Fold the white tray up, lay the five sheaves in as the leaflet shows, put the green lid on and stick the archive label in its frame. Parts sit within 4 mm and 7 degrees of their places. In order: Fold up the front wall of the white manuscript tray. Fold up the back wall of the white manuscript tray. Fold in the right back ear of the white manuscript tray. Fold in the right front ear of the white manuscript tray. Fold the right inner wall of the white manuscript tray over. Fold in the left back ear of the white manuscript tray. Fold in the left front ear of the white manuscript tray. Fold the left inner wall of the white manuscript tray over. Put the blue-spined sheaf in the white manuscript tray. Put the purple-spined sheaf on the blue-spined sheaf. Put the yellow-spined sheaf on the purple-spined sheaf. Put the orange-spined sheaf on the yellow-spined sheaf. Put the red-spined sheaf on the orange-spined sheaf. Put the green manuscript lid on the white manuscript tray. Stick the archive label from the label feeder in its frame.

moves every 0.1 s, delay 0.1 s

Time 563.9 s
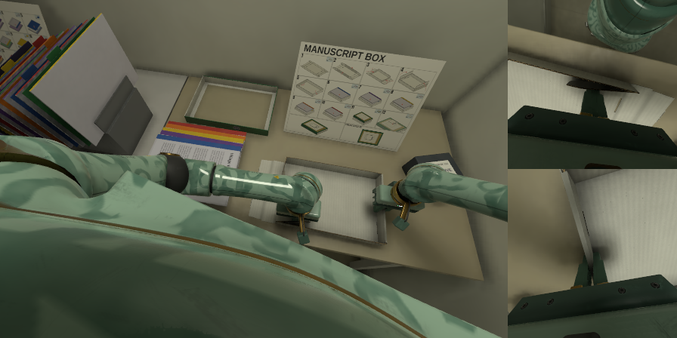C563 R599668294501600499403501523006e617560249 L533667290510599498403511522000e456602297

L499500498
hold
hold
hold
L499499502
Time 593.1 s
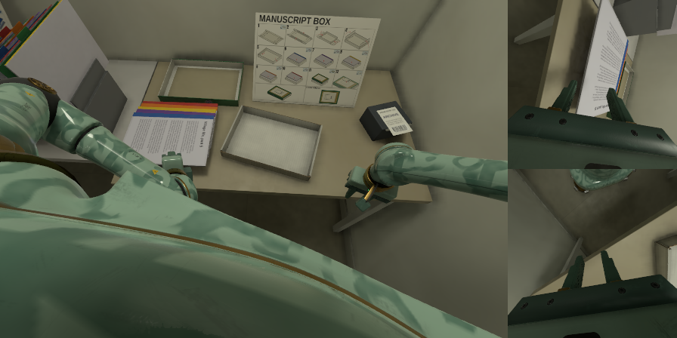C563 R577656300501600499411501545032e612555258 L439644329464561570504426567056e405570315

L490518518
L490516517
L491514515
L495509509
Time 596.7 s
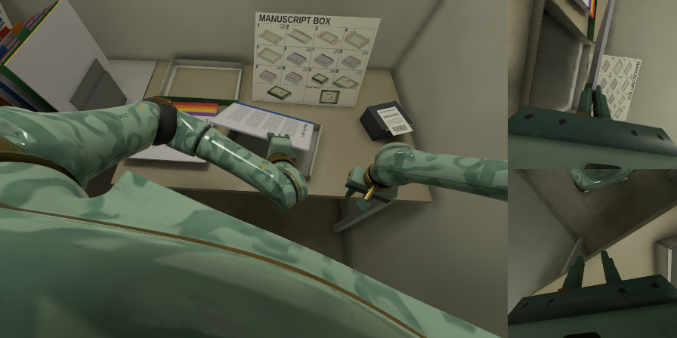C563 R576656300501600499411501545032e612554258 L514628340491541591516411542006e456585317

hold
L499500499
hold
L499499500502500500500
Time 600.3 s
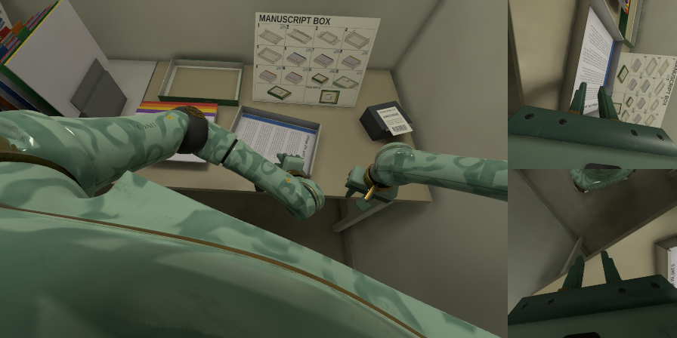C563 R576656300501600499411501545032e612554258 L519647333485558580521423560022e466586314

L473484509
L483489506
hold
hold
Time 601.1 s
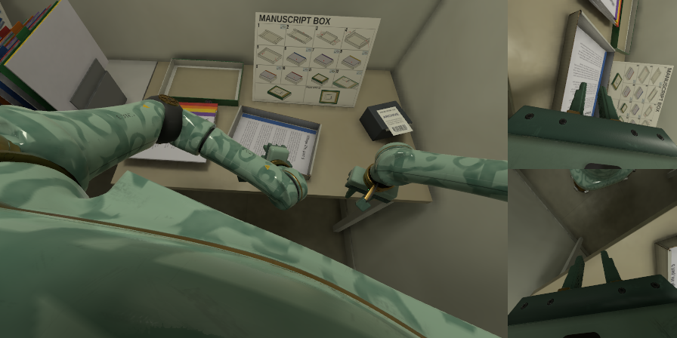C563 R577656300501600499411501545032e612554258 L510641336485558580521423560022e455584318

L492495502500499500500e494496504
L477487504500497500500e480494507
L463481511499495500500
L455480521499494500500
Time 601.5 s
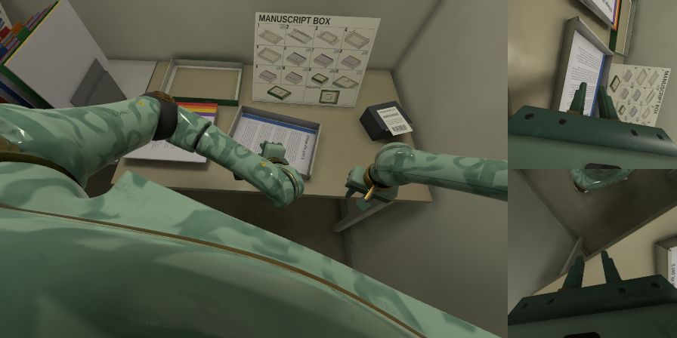C563 R576656300501600499411501545032e612554258 L505638337483558580520423561022e451582320

L449481526499493501500
L445485525499493501500e453474510
L443491515500494500534e453476504
L441499501500494500500e453484495
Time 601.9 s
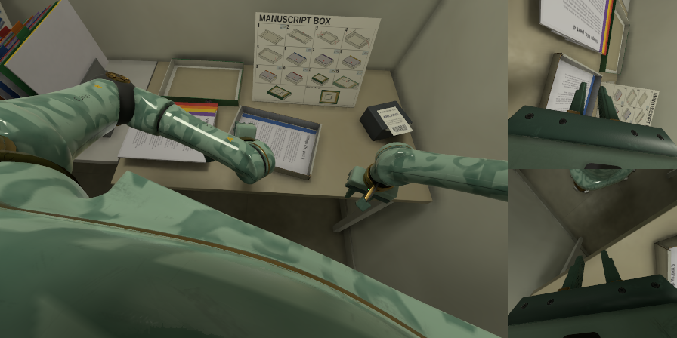C563 R576656300501600499411501545032e612554258 L485631346476560577515424564022e433574325

L443507485499493501500e458494488
L448513473499493501500e465501484
L453518467500494500500e471506482
L454523465499494501500e475507481
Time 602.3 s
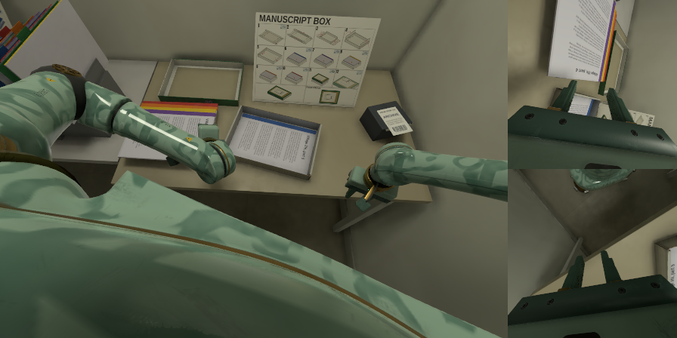C563 R577656300501600499411501545032e612554258 L461633342470561574509425566056e415570321

L457525472499495501500e479503484
L462524487500496500500e484497491
L472519497
L487508501
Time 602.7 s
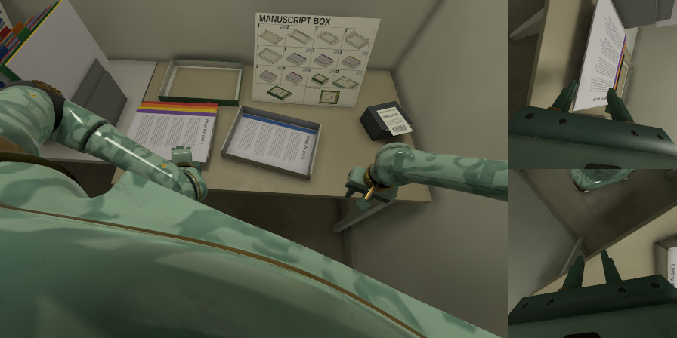C563 R577656300501600499411501545032e612554258 L443643332465561571505425566056e406571315

hold
hold
hold
L500500500
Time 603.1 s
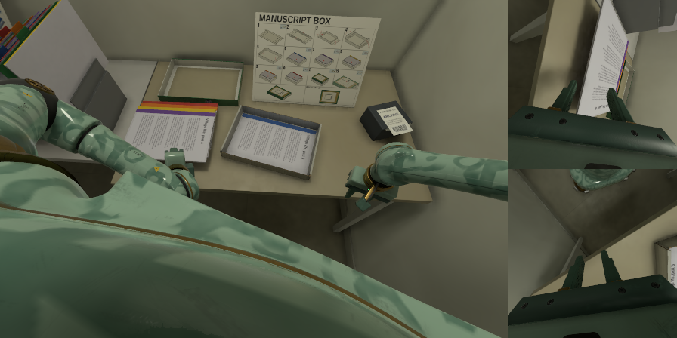C563 R577656300501600499411501545032e612554258 L439645332464561571504425566056e404570314

hold
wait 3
L495508507499501500500
L489515515499502500500
L487517519
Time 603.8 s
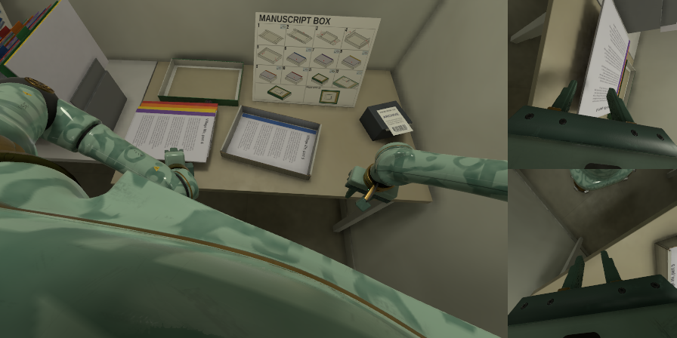C563 R576656300501600499411501545032e612554258 L438647334465561571505426567056e404570315

L489516518500501500500
L491516517
L492514516
L495508510
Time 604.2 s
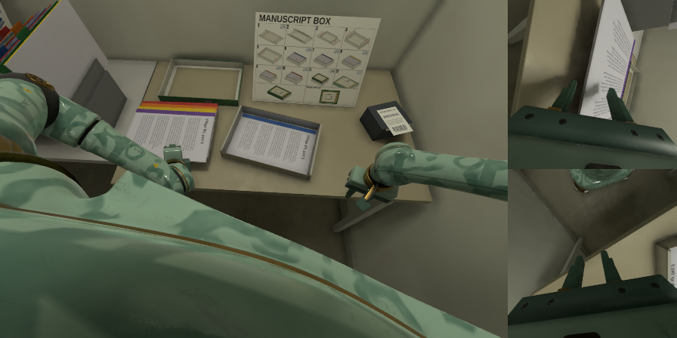C563 R576656300501600499411501545032e612554258 L433654342465561571506426567056e404568316

L498502503499500500460
L500499499499500500460
L500499499500500500462
hold
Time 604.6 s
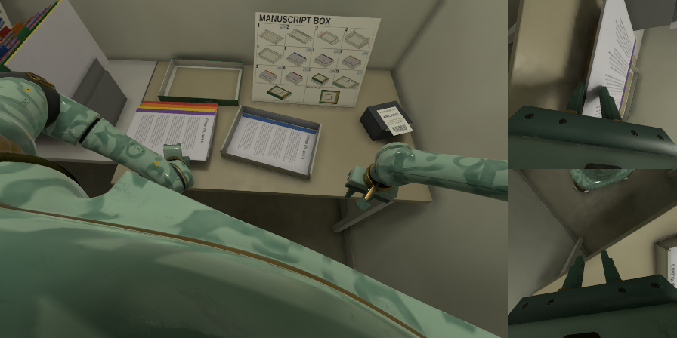C563 R577656300501600499411501545032e612554259 L433655344465560572506425566028e405568316

L500501497498500500500
L499494492500500500500
L499486488503500499500e494497497
L499475491507500499500e491495496
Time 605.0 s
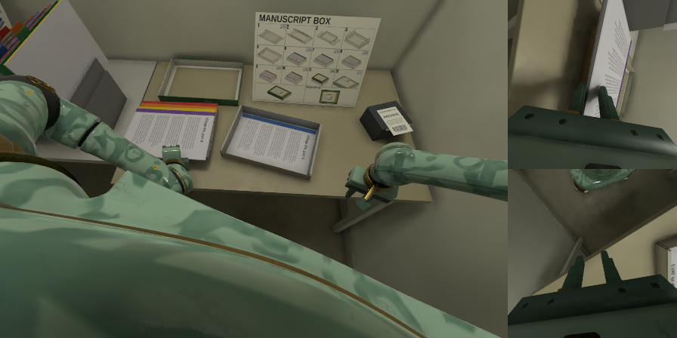C563 R576656300501600499411501545032e612554258 L433653343466557575506422562023e404569315

L499466498510500499500e488494494
L500463505512500499500e488493494
L503463509513500499500e491494496
L514468504507500499500
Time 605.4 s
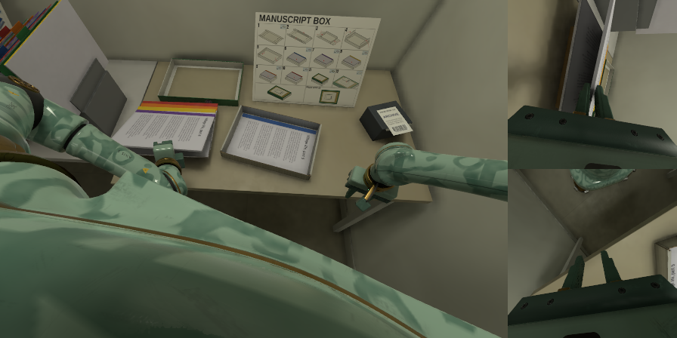C563 R577656300501600499411501545032e612554258 L433639343467542585505411546009e400567313

L528473498501501500500
L541473497498507501500
L548473496497513501500e514500511
L553474497497515501500e519500515
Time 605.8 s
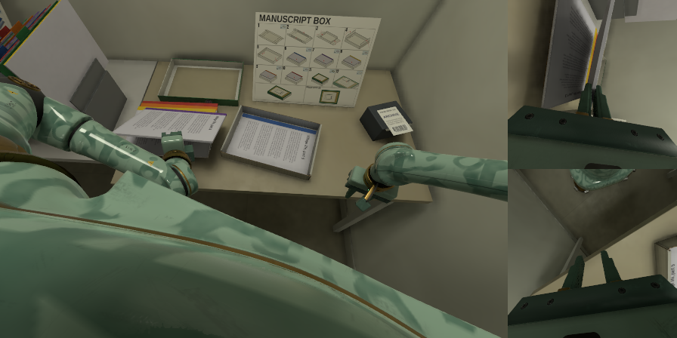C563 R576656300501600499411501545032e612554258 L446627342472541587508411545006e401568313

L555478498498514501500e525504515
L558483499499513500500e532511513
L560488499499511500500e538515512
L560494499500508500500e544519509
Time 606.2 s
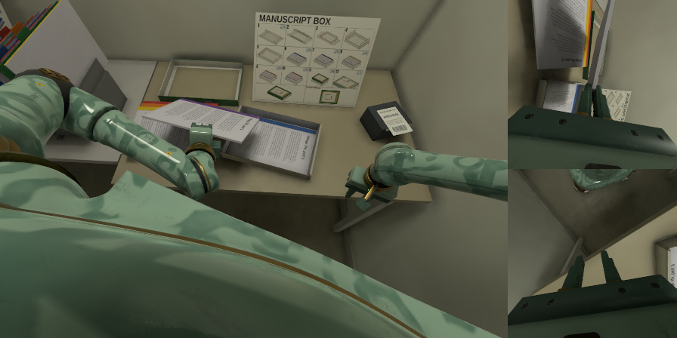C563 R577656300501600499411501545032e612554258 L470619341489546588518413547006e411569319

L560499499501505500500e549521506
L560506499502503499500e553523501
L558511499503500498500e554522497
L557516500504497498500
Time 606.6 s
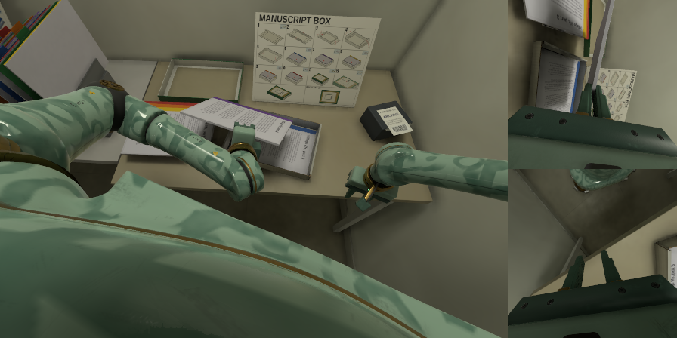C563 R576656300501600499411501545032e612554258 L495620341494545589520413546006e431578322

L554519499504495498500
L546519498505494498500
L536516498505495498500e544508485
L519509499503497499500
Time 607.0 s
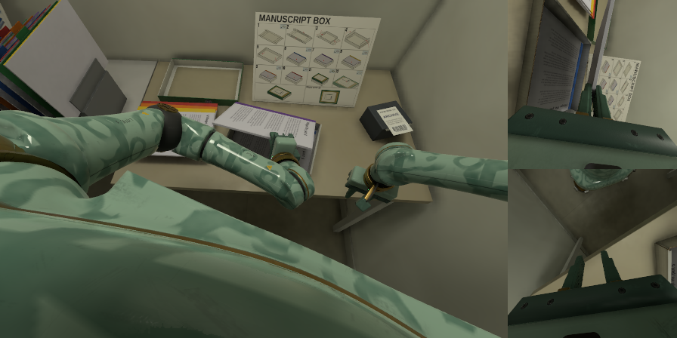C563 R576656300501600499411501545032e612554258 L516628341488541591515410542006e455587316

L506502500
L499500500
hold
hold
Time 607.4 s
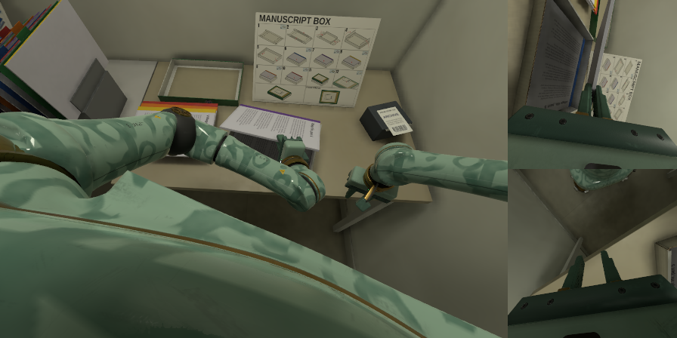C563 R577656300501600499411501545032e612554258 L520630341487540591513410542006e462587314

L499499499502500500500
hold
L499499500
L500501501
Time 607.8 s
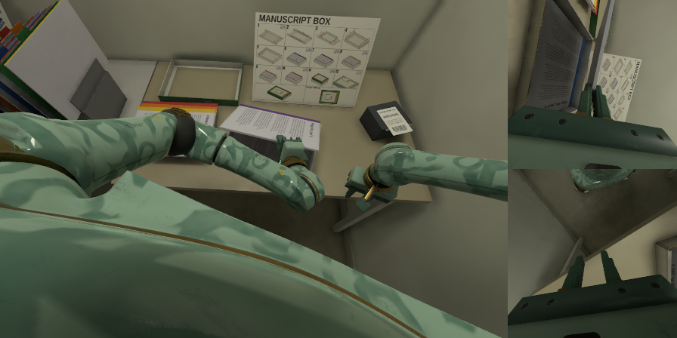C563 R576656300501600499411501545032e612554258 L519630341487539591513410541006e461588314

L500513502502500500500
L501526504
L501530505502500500500
L501526505e514498498
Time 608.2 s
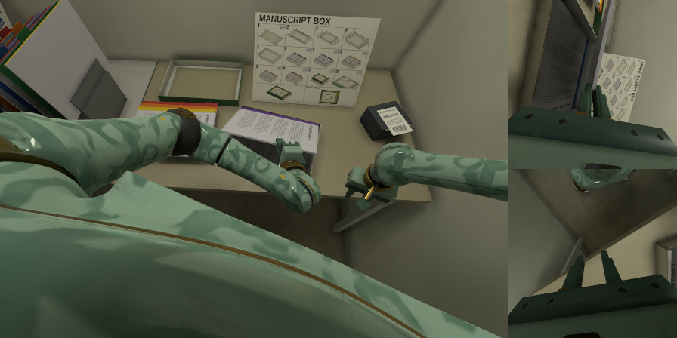C563 R577656300501600499411501545032e612554258 L520638342487538591513409540006e464587313

L502515506e511496500
L503504508
L502499505
hold
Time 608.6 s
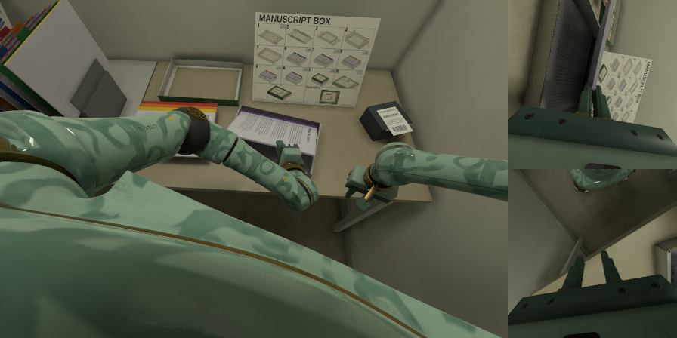C563 R577656300501600499411501545032e612554258 L521643345487538592513409540006e468586313

L499499498
L498500496
L498504496
L499509497
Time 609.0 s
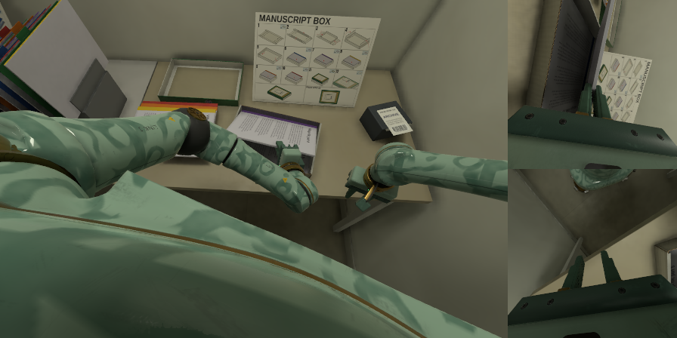C563 R576656300501600499411501545032e612554258 L520644345487538592513409540006e468586313

L499514496497500501500
L498517493493500502500
L497521491489500503500
L498521492488500504500
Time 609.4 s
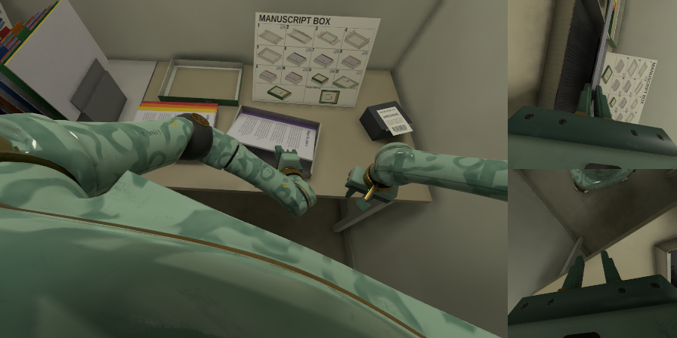C563 R577656300501600499411501545032e612554258 L520649343487540590514410542008e469588311

L499514495491500503500
L499507498493500502513
L499502499495500501500
hold
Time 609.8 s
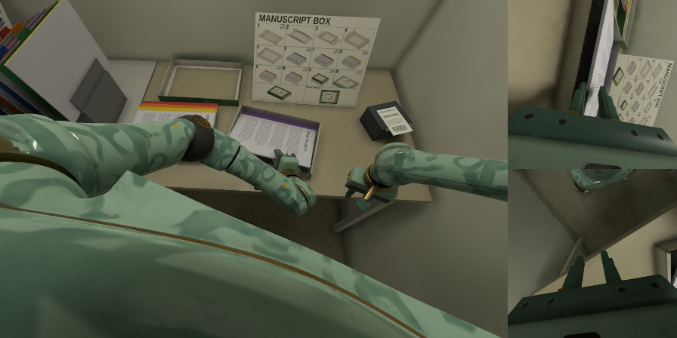C563 R576656300501600499411501545032e612554258 L519655342485548586517415550024e470588310

hold
L499498498
L496491488e495501502
L495484478499500500500
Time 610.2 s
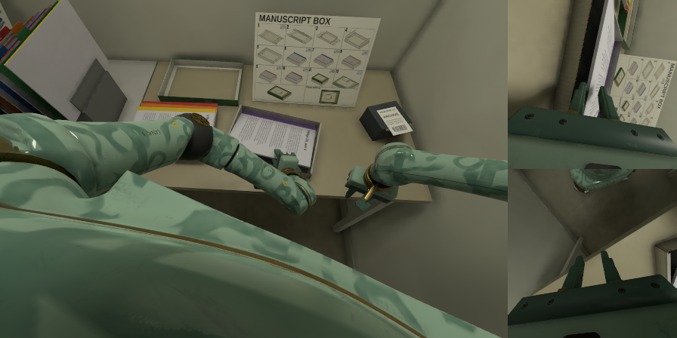C563 R576656300501600499411501545032e612554258 L519654341485549586517416551023e469588311

L503484476494500502500
L509487480489500504500
L500486491492500503500
L483483503
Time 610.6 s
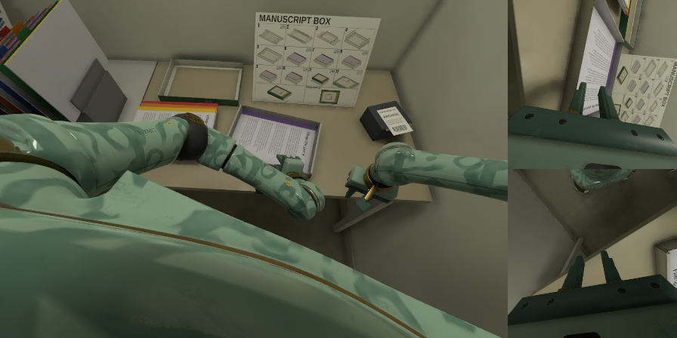C563 R576656300501600499411501545032e612554258 L520648332484558580520422560023e467588311

L472483508e471494513
L472483509
L483489505
hold
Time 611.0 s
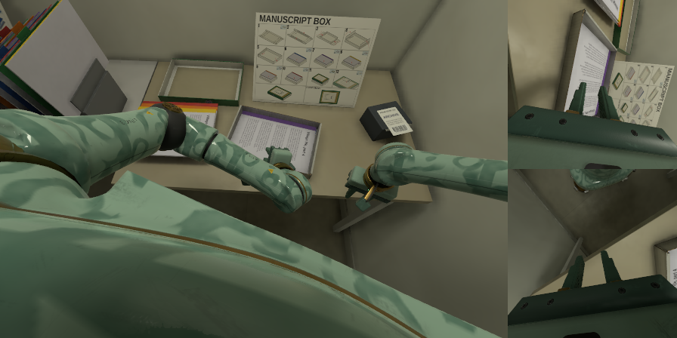C563 R577656300501600499411501545032e612554258 L511641335484558580520423560023e457586316

hold
hold
L499500500
hold
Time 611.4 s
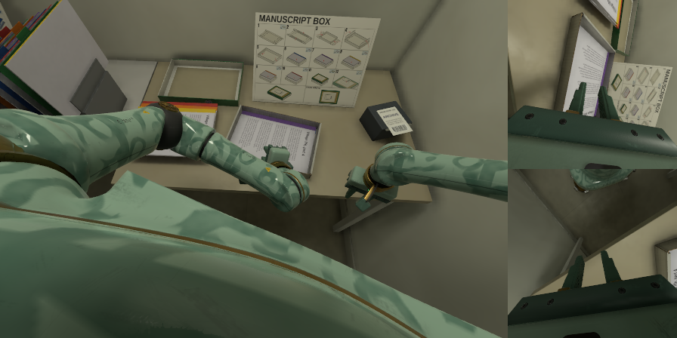C563 R577656300501600499411501545032e612555258 L510641335483558580520423560023e455586316

hold
hold
L502492510496500501500
L504488522493500502500
L507498534492499503500
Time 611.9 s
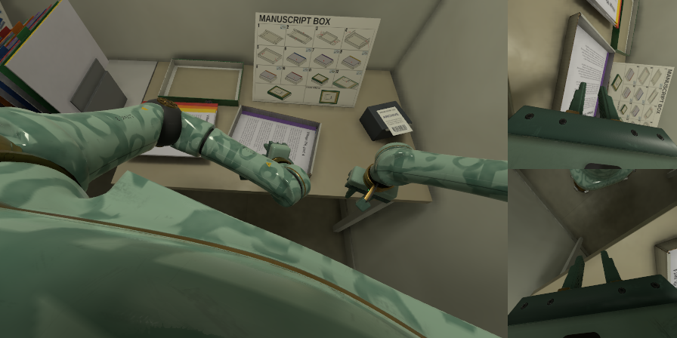C563 R577656300501600499411501545032e612555258 L510639338483561578521425563023e455585318

L508514540492499503500
L509527540492500502500
L508534535493501501477
L506536525494501501500
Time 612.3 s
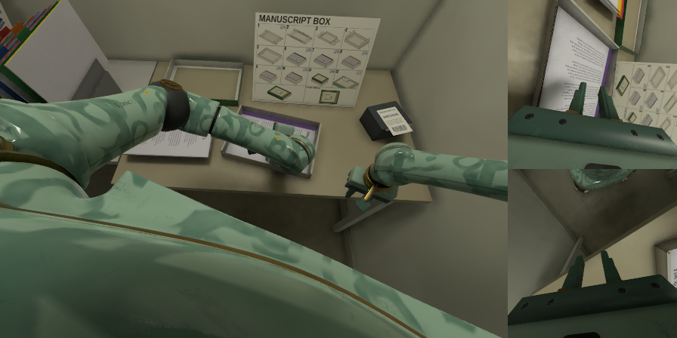C563 R576656300501600499411501545032e612554258 L513646354479568570523434571022e459578322

L504534515495501501500e518504493
L502530506
L501524501
L500518499499500499500
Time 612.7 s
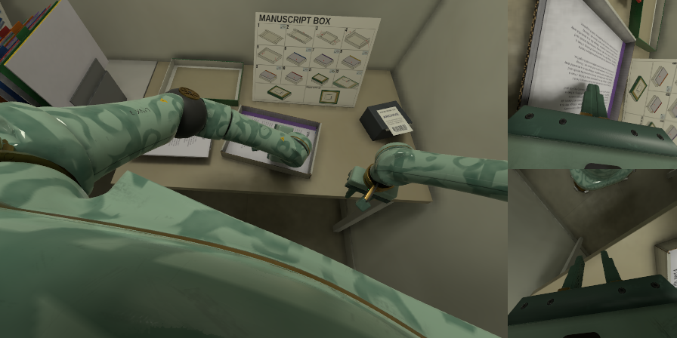C563 R576656300501600499411501545032e612554258 L515659360478571567524438575000e467580319

L500512499
L500506499
hold
hold
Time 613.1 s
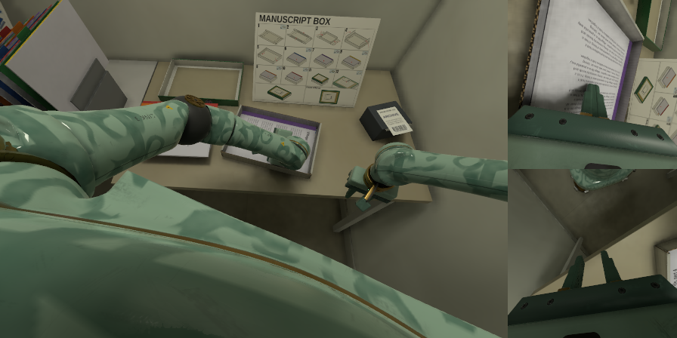C563 R577656300501600499411501545032e612554259 L515663361478571566524438575000e469582317

hold
L500503498
L500503497
L500503496
L500503495
L500503494
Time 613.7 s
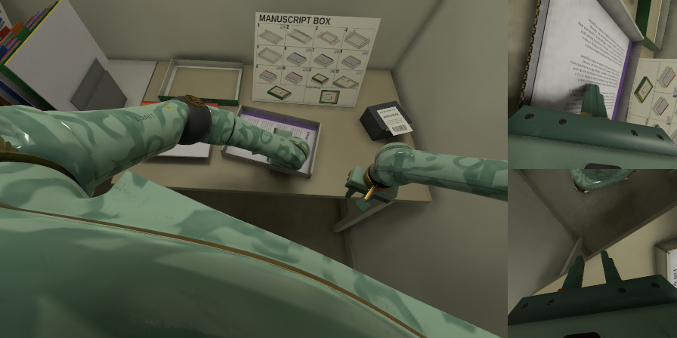C563 R577656300501600499411501545032e612554258 L515663360478571567524438574000e469582316

hold
L500502496
L500497497
L500489496
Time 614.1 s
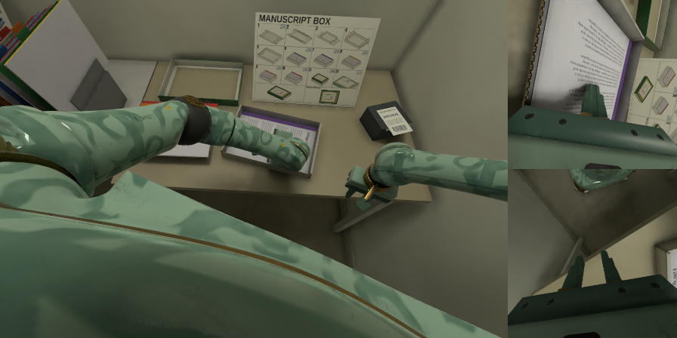C563 R576656300501600499411501545032e612554258 L515663360478571567524438574000e468582316

L499477495
L496469490
L494463481501500500500e482489513
L492462472504500499500e482493509
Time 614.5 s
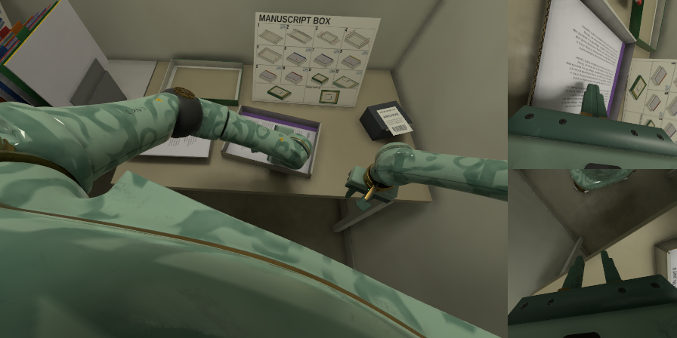C563 R576656300501600499411501545032e612554258 L515655357479572566524438575000e463580320

L491466465509500498500e485503501
L491474462513499497530e490514492
L493488465515499496500
L495500472513499497500
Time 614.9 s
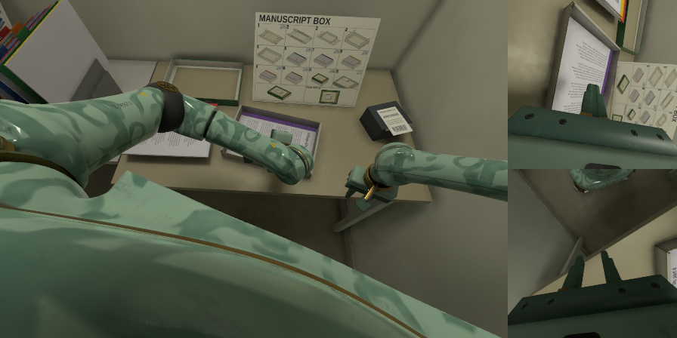C563 R577656300501600499411501545032e612554258 L511641343481565573521430568003e456580321

L498503484508499498500
L500501494
hold
hold
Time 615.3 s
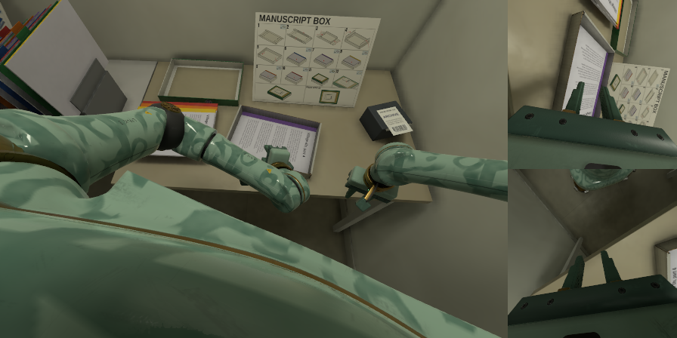C563 R576656300501600499411501545032e612554258 L510641336483556581518421559030e456586316

hold
hold
L499500499
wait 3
L487491496499501501500
L472482493499502501500
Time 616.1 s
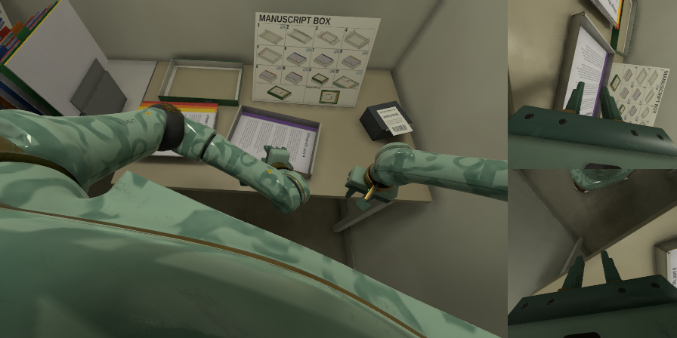C563 R577656300501600499411501545032e612554258 L510641335483556581518421559030e456587316

L459479492497504501500e455493508
L452482493495506502500e450484511
L448487494495505502500e448479510
L445493496496503502526e450477506
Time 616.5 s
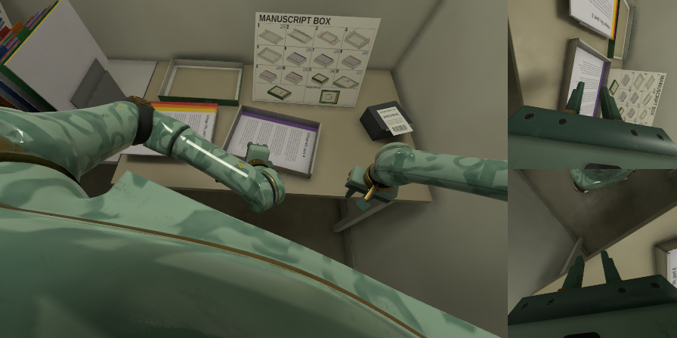C563 R577656300501600499411501545032e612554258 L495634332487560579523425561030e439583319

L443501497497499502500e453478501
L443507499498496502500e458480497
L444514501500493501500e463483495
L446518503501491500500
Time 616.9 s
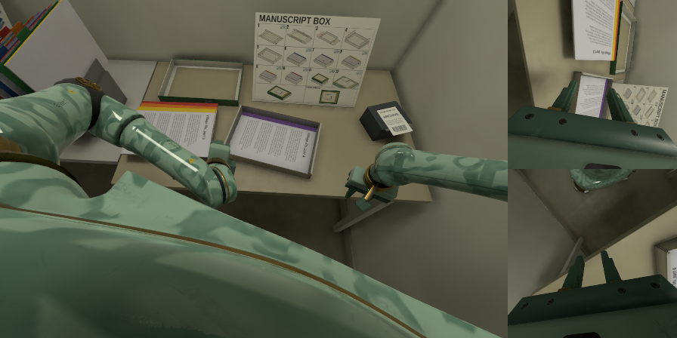C563 R577656300501600499411501545032e612554258 L471634331486564576525428565056e419574320

L447520506501488500500
L449520507501487500500
L455518508502487500500e485493494
L464514509502487500500
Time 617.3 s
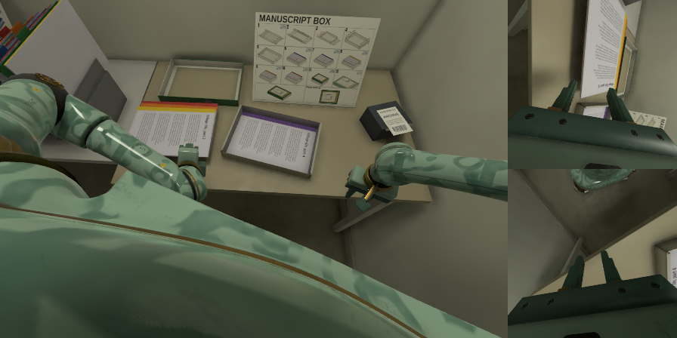C563 R577656300501600499411501545032e612554258 L449642334474562574515427567056e407570317

L480508506501492500500
hold
hold
L500499500
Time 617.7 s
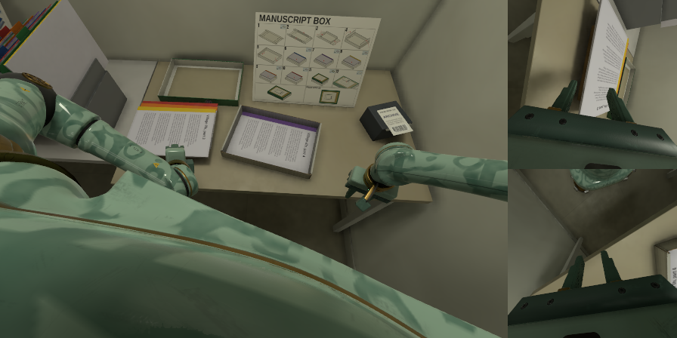C563 R577656300501600499411501545032e612554258 L439646336466561572507426567056e404568315

hold
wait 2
L497507509500499500500
L493515518500498500500
L491518521
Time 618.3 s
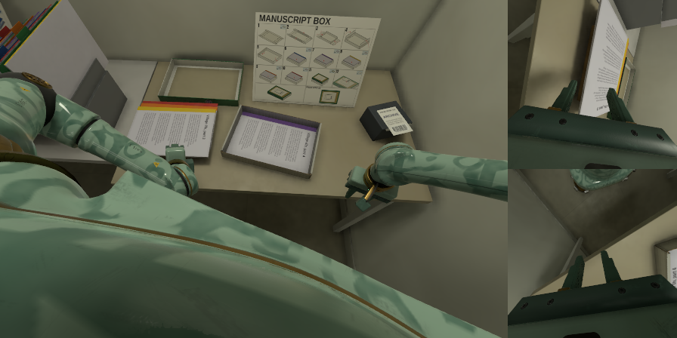C563 R577656300501600499411501545032e612554258 L438647338465561571506426567056e404568316

L491518520500499499500
L492516518
L492514516
L495508510
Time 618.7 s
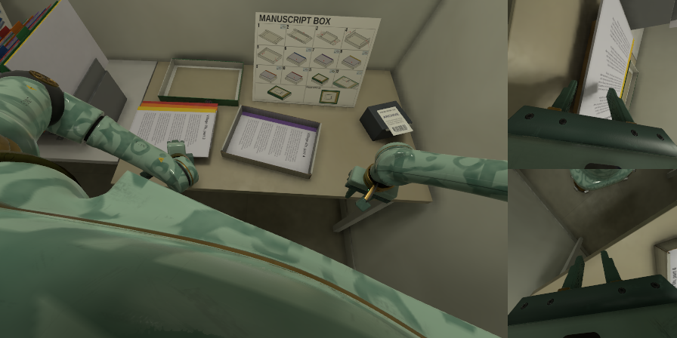C563 R577656300501600499411501545032e612554258 L435655347464561571505425566056e406568317

L498503503499500500460
L500500499499500500460
L500499499500500500460
L500500498499500500490
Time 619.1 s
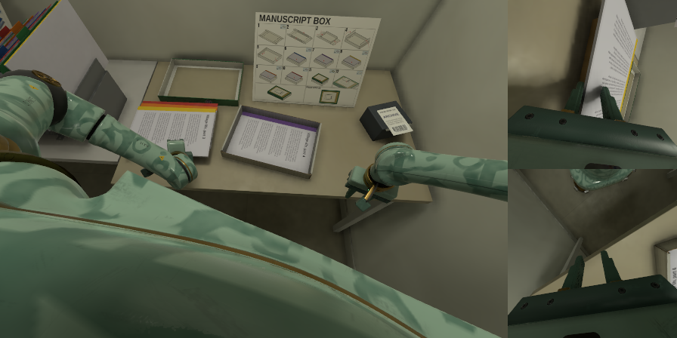C563 R577656300501600499411501545032e612554258 L433657350464561571505425566030e407568317

L500501497498500500490
L499494492500500500490
L499485488503500499490
L499474491507500499490e490494496
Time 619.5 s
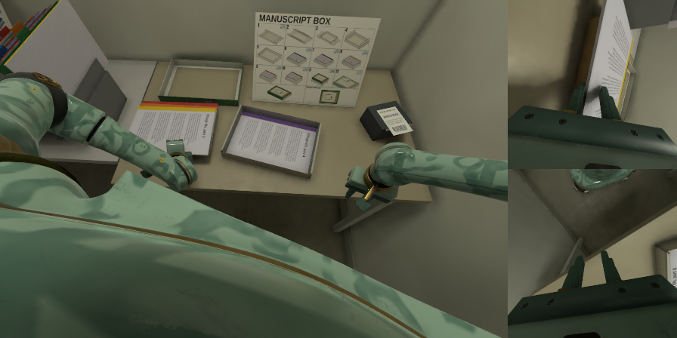C563 R577656300501600499411501545032e612554258 L433655349464558574505422563026e406569316

L499466498511500499490e490493496
L500462506514500499490e490494496
L502462509514500499492e491494496
L510463504509502500494
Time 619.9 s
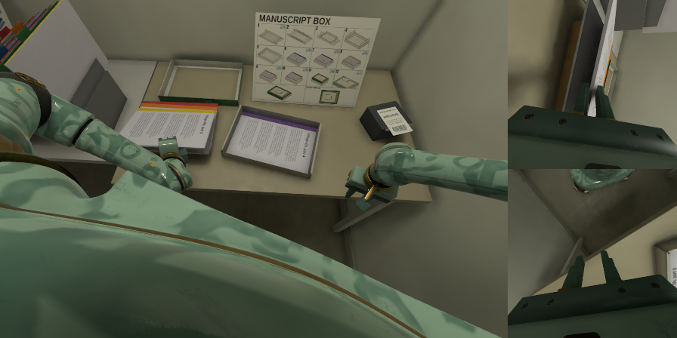C563 R576656300501600499411501545032e612554258 L433642348466545582504413549011e402567315

L520463496503504500500
L534463493501505500500
L546463493501506500500
L555470493501507500500e523517508
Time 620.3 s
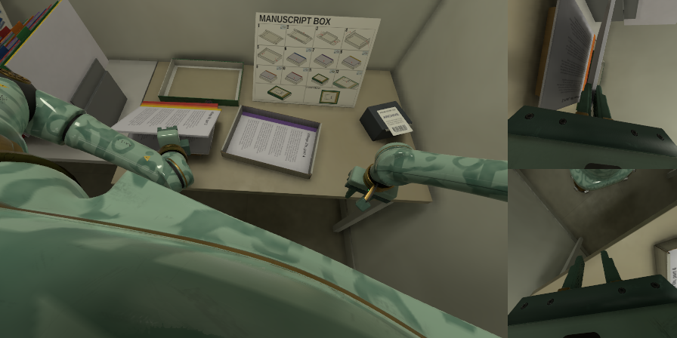C563 R577656300501600499411501545032e612555258 L442627347470540587505410543006e400565314

L558477494501507500490e531524508
L561484496502507500500e536531503
L561490496502507499500e537538494
L563494496502507499500e540540489
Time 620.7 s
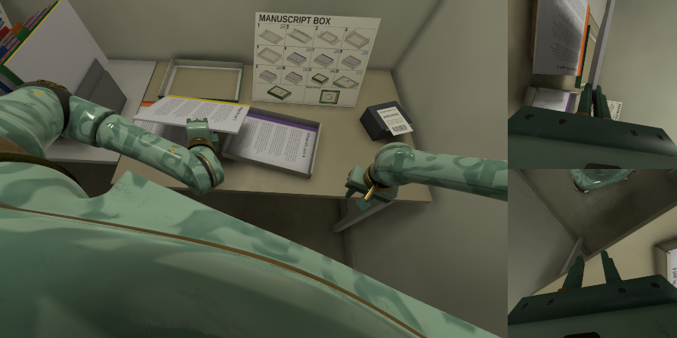C563 R576656300501600499411501545032e612554258 L465618344478540589509410543006e412575316

L562499496502506500500e544536487
L561504497502504500500e549533485
L561509497e552527485
L559515497
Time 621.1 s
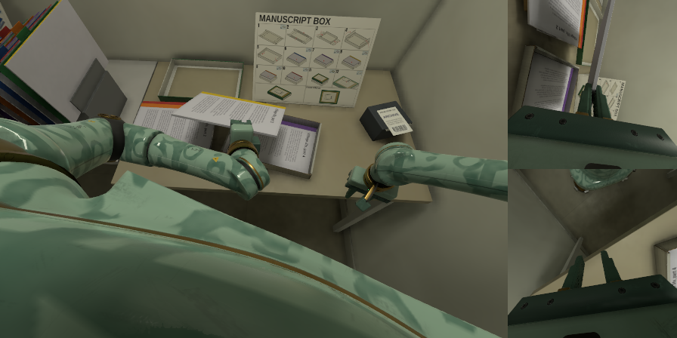C563 R577656300501600499411501545032e612554258 L492617343484539591512410541006e430591311

L557520496
L548523496
L537523497
L521514498
